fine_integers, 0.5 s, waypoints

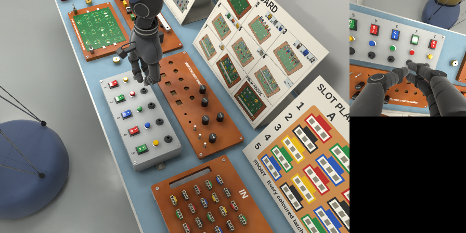R 629 -511 116, -5 6 -100, -4 100 7, 0, tips 0 -9 177, 15 9 179, -15 7 177. Base. Camera 393 -1055 779, 30 47 -83, 85 -52 1
62893,-51133,11601,642,-30890,-996,0,0,-920,17665,1517,897,17881,-1517,705,17725,0,0,0

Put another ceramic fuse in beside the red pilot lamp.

62616,-50415,10034,644,-30842,-1123,16,0,-595,17551,1517,424,17715,-1517,744,17714,-7,8,-3
